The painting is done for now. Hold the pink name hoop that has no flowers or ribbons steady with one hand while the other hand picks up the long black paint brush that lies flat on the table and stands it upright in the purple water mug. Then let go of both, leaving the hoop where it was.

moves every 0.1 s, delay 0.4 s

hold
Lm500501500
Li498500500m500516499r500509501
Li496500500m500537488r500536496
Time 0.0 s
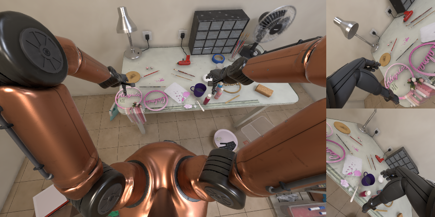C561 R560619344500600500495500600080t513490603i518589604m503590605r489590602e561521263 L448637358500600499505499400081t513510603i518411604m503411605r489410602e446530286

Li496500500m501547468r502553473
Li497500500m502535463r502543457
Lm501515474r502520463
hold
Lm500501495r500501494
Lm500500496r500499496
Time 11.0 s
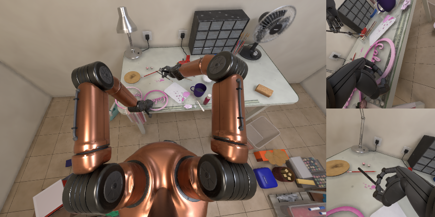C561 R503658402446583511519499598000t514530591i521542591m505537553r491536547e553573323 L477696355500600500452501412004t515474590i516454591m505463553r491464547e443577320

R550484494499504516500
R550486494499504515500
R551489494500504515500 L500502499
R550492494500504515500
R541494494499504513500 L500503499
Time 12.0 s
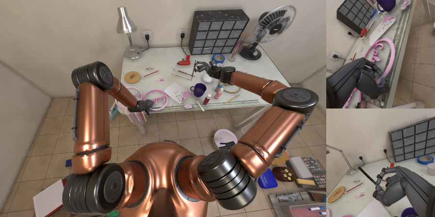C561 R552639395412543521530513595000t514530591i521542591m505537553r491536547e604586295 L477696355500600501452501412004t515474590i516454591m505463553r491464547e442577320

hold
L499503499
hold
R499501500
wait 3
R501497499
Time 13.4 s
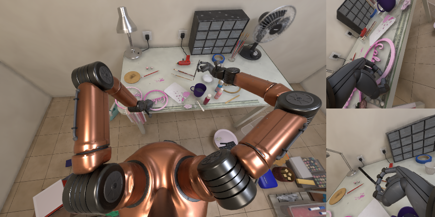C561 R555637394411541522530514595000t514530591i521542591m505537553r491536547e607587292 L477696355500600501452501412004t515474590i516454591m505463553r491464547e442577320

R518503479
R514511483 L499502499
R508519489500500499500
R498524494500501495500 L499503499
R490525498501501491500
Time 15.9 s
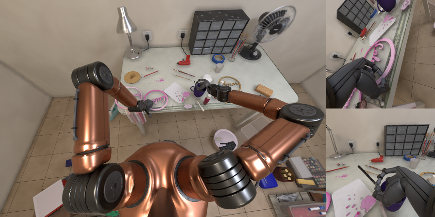C561 R557663380430566527537501593000t515529591i521542592m505537553r491536547e612595285 L477696355500600501452501412004t515474590i516454591m505463553r491464547e442577320

R508493498i494504500m500500505r500499504 L499502499t500501500i500499500
R512488496r500499504 Lt500504500i500497500
R514484494i497500500 L500501499t500506500i500495500
R515481494i498500500m500500501r500499502 L500495499t499509502i498488501m500501504r500501504
R513479495 L499488499t499508502i498487501m500502506r500502505
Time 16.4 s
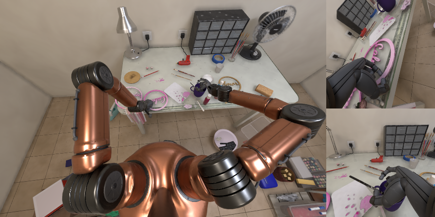C561 R559662379430566528537500593016t514519590i518560592m505536559r491535551e612594284 L477696355500600501452501412004t515474590i516454591m505463553r491464547e443577320

R511477496i499500500 L498477498t500501500i499493500m500501507r500502505
R509477496 L498468495t500496499i500499500m500500505r500501504
R508476497 L497465492m500499504r500500503
R508477497 L495466490
R506482497 L494472489t500499500
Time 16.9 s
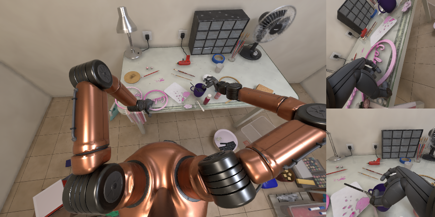C561 R566652376430566527537501593017t514518591i514560592m505536562r491534555e614586279 L477692354500600500452500412018t514484591i514441591m505464557r491466551e442575319

R504487498 L495479490r500500501
R502493499 L498489494
hold
hold
hold
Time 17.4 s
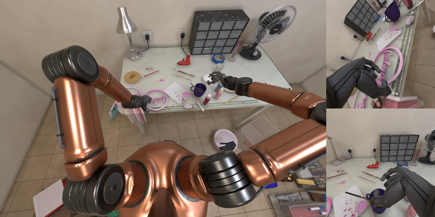C561 R570641375430566527537501593017t514518591i514560592m505536562r491533555e613575275 L475676350500600500452500412014t514479590i514442591m505463562r491466555e440559312

hold
hold
hold
hold
hold
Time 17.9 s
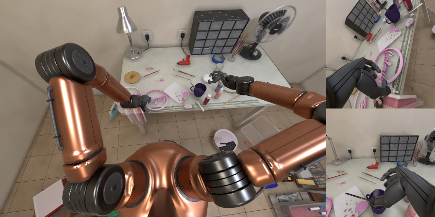C561 R570640374430566527537501593017t514518591i514560592m505536562r491533555e613573274 L474674349500600500452500412014t514479590i514442591m505463562r491466556e439556310

hold
hold
hold
hold
hold
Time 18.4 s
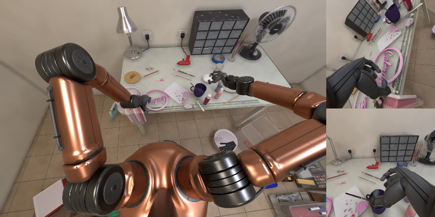C561 R570640374430566527537501593017t514518591i514560592m505536562r491533555e613573274 L474674349500600500452500412014t514479590i514442591m505463562r491466556e439556310

done
